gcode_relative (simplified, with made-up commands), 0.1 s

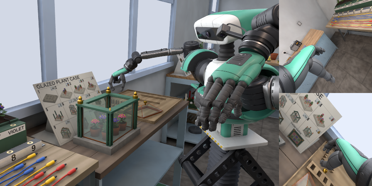R 403 -540 165, 1 -1 -100, 94 -35 1, 35, tips 14 22 124, 23 72 125, 6 71 125, -10 41 66, -21 40 60. L 298 485 373, 0 1 -100, -91 -42 0, 96, tips 15 12 123, 21 -106 124, 4 -106 125, -13 -107 122, -28 -104 102. Base. Camera 562 937 550, -19 -95 -26, -98 18 5

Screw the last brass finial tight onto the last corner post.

T1 G91 G1 X-0.6 Y-0.7 Z-1.2 A0.0 B0.0 C0.5 S34.9
